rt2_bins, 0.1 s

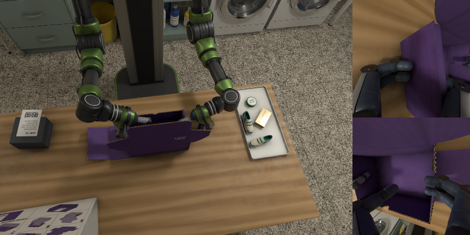R 603 -74 80, 20 35 -92, 7 -94 -34, 47, tips 0 -33 129, 12 32 131, -12 32 131. L 619 115 27, 41 -59 -70, -19 -80 56, 10, tips 0 20 127, 12 -6 123, -12 -9 123. Base. Camera 973 -38 1010, -41 12 -91, 16 98 6

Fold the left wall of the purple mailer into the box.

0 128 128 128 128 128 128 150 128 128 128 128 128 128 128 128 128 129 128 126 128 128 128 255 128 130 129 128 127 128 128 127 129 128 128 128
